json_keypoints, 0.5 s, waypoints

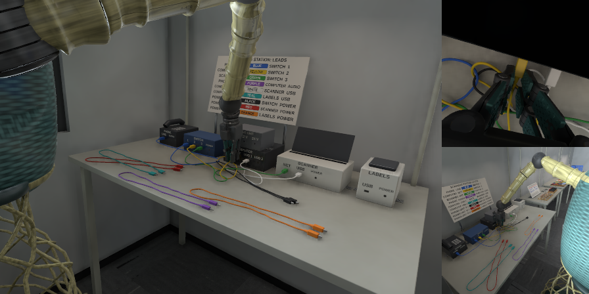R 827 -107 828, 16 2 -99, 6 -100 -1, 13. Base. Camera -67 -806 1188, 73 62 -27, 66 -75 4
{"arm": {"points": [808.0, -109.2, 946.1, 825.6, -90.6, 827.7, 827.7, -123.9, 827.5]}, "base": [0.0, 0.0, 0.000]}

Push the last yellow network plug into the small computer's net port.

{"arm": {"points": [806.6, -109.5, 946.3, 824.9, -79.8, 828.2, 828.3, -135.3, 827.8]}, "base": [0.1, 0.0, 0.001]}
